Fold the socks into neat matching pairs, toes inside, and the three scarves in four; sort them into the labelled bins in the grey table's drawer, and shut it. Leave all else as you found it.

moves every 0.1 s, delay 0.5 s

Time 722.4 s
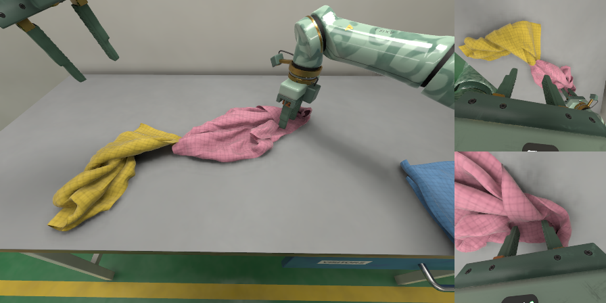C547 R539584351500600500567500575044e583529293 L445532321517598514563478574049e385512274 E500548

hold
R500503499500500501495
hold
R500502499500500500495
hold
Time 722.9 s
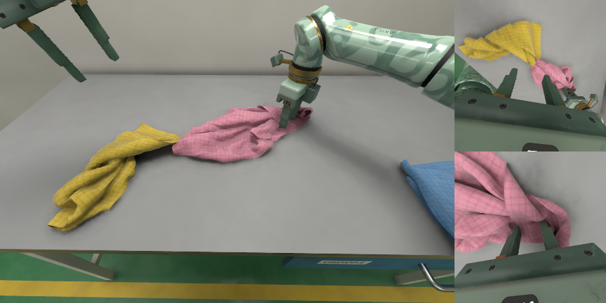C547 R539584351500600500567500575035e583529293 L445532321517598514563478574049e385512274 E500548

R500502499499500500495
hold
R500503499500500500496
hold
R500502499499500501494
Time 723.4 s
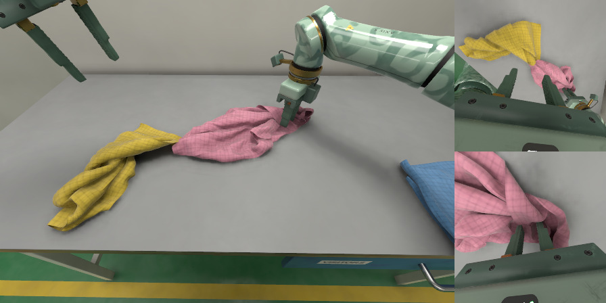C547 R539584351500600500567499575026e583529293 L445532321517598514563478574049e385512274 E500548

hold
R500503499500500500500
hold
hold
R500503499499500500488
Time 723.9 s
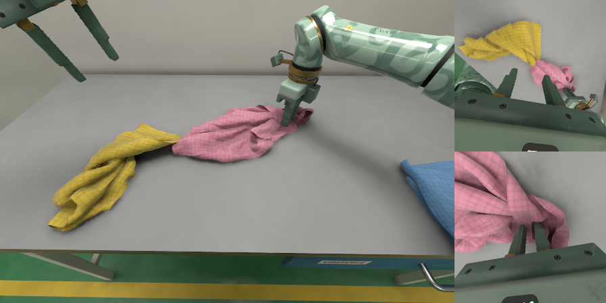C547 R539584351500600500567500575012e583529293 L445532321517598514563478574049e385512274 E500548

hold
hold
hold
R500500499500501500500 L506502500499500500500
R500497500500502500500 L511505501
